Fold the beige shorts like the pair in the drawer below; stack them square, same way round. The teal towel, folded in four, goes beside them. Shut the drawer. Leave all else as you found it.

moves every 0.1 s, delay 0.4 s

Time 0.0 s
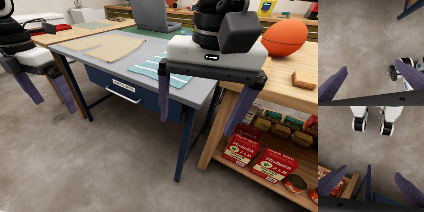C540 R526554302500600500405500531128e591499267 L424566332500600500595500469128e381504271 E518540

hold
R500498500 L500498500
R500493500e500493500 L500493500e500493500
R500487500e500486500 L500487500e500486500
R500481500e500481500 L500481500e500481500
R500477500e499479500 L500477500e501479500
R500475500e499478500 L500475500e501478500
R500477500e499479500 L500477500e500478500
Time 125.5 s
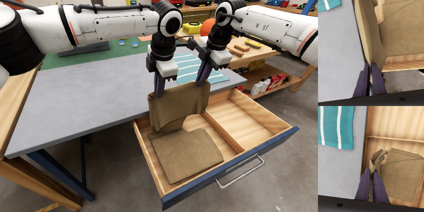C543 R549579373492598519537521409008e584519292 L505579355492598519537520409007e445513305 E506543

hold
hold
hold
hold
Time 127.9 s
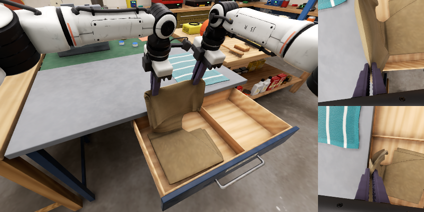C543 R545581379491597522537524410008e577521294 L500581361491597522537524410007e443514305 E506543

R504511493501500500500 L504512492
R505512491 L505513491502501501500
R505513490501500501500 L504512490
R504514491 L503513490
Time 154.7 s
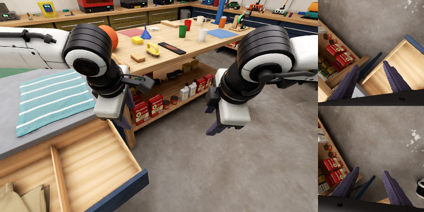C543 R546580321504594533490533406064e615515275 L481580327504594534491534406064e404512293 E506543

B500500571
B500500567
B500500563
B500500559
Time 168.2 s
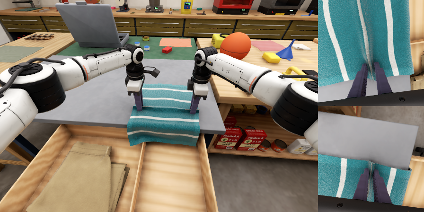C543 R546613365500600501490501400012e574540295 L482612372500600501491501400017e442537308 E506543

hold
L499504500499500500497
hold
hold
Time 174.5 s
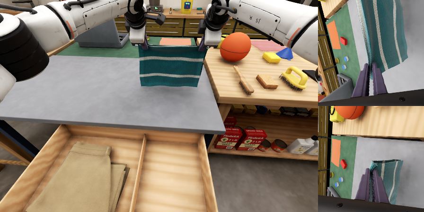C543 R554553408507572569493570429007e579518293 L490554414506572569493569428009e444517306 E506543

hold
hold
hold
hold
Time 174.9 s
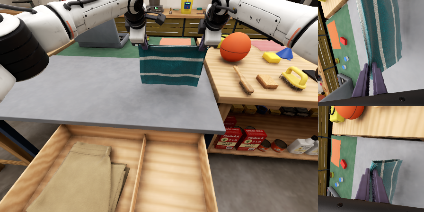C543 R554553408507572569493570429007e579518293 L490554414506572569493569428009e444517306 E506543

hold
hold
hold
hold
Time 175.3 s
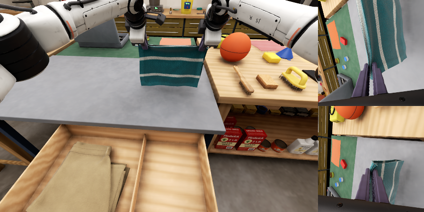C543 R554553408507572569493570429007e579518293 L490554414506572569493569428009e444517306 E506543

hold
hold
hold
hold
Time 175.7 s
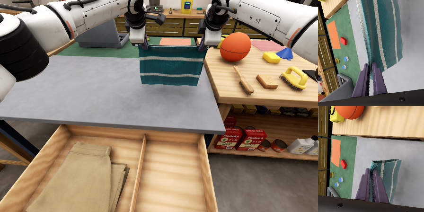C543 R554553408507572569493570429007e579518293 L490554414506572569493569428009e444517306 E506543

hold
hold
hold
hold
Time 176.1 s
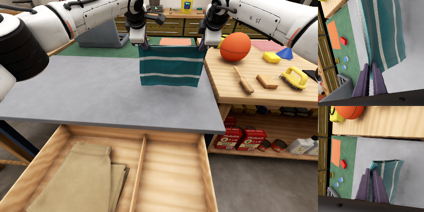C543 R554553408507572569493570429007e579518293 L490554414506572569493569428009e444517306 E506543

hold
hold
hold
hold
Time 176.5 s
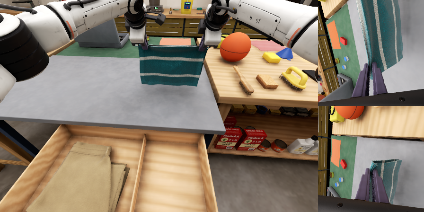C543 R554553408507572569493570429007e579518293 L490554414506572569493569428009e444517306 E506543

hold
hold
hold
hold
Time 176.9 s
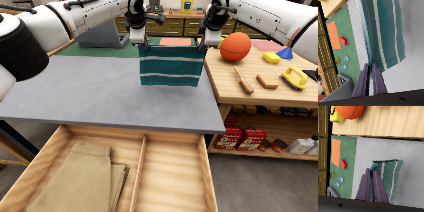C543 R554553408507572569493570429007e579518293 L490554414506572569493569428009e444517306 E506543

hold
hold
hold
hold
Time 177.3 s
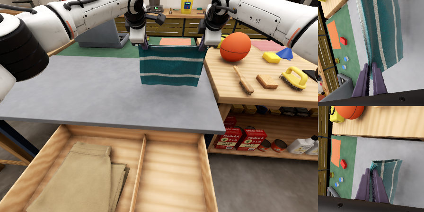C543 R554553408507572569493570429007e579518293 L490554414506572569493569428009e444517306 E506543

hold
hold
R500504495498500500500 L499504495499500500500
R500508490496500501500 L499508489497500500500
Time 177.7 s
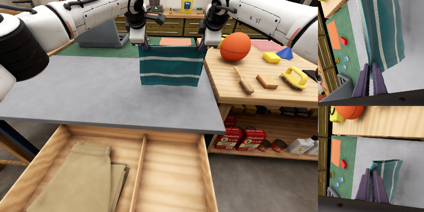C543 R554553408507572569493570429007e579518293 L490554414506572569493569428009e444517306 E506543

R499510489496500501500 L498510487495500500500
R499510488496500500500 L498509486495500500500e492497499
R499510483495500500500 L498510483496500501500e487495498
R499509478496500501500 L498509478496500501500
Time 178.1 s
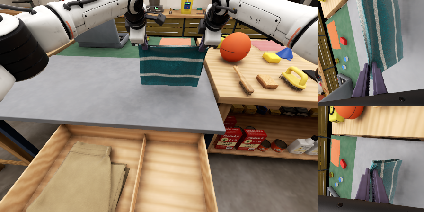C543 R554555406507574567493568427007e580518292 L490555413506573568493568427009e442517306 E506543

R499509476496500501500 L497509476495500500500
R498510475495500500500 L497510476495500500500
R498513474495500500500 L497513475495500500500
R498517473496500500500 L497516473496500501500
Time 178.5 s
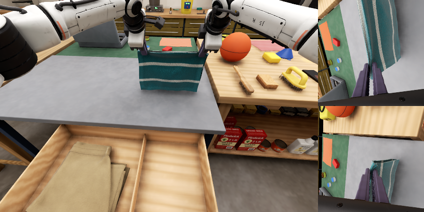C543 R554559399506578562493563422007e586518291 L489560405506577563492563423009e437516305 E506543

R498519472496500500500 L498518472496500501500
R498520472495500501500 L497520472496500500500e484500496
R498524472496500501500 L497524472496500500500e484503496
R498528472497500500500 L497527472e485507497
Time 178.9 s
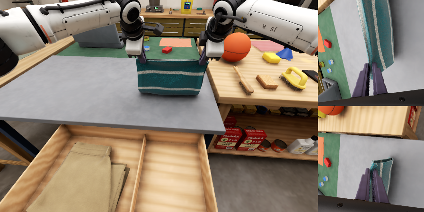C543 R553564388505581558493558419007e594519288 L488565394506581558492558419009e428516304 E506543

R498529472497500500500 L497529472497500500500
R498528473496500500500e512506494 L497528473497500500500
R498526477e508505496 L498526477
R499524481 L498524482498500501500
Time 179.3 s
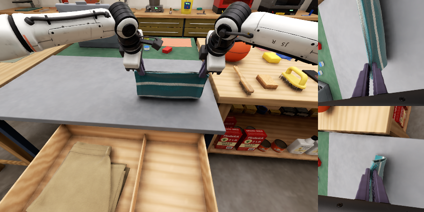C543 R552574376505584554492555417007e602522285 L487574382505584554492554416009e421518302 E506543

R499523484498500500500 L498523484
R499523484 L498522484
R499523484 L498522484499500500500
R499521484 L499522484498500500500
